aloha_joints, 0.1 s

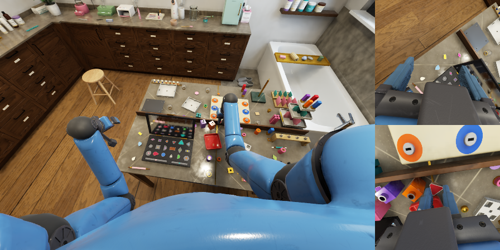R joints 14 23 76 0 -98 3, 564 -335 84, 1 0 -100, -29 -96 0, 24. L joints 11 8 135 0 -108 15, 505 302 305, 55 11 -83, 41 -90 15, 94. Torso joints 802. Base. Camera 99 -13 864, 53 -10 -84, -18 -98 0
[0.200, 0.133, 2.353, 0.000, -1.887, 0.269, 1.00, 0.242, 0.404, 1.318, 0.004, -1.710, 0.049, 0.25, 0.802, 0.000, 0.000, 0.000]

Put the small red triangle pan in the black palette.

[0.202, 0.133, 2.353, 0.001, -1.887, 0.268, 1.00, 0.179, 0.344, 1.490, 0.002, -1.831, 0.287, 0.21, 0.802, 0.000, 0.000, 0.000]
